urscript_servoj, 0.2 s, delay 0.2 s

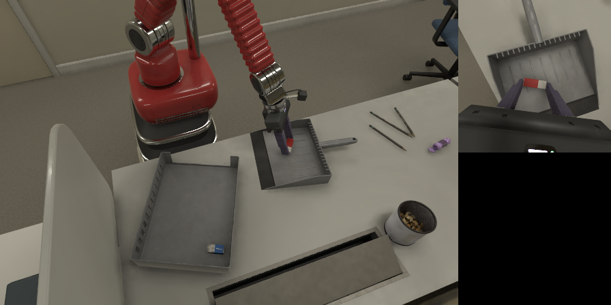R joints -36 28 120 25 14 139, 457 346 21, 20 27 -94, 80 -61 0, 61. Camera 992 -29 791, -58 18 -79, 32 95 -2
servoj([-0.6201, 0.4958, 2.0980, 0.4442, 0.2393, 2.4251])
rq_move(134)

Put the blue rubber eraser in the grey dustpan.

rq_move(86)
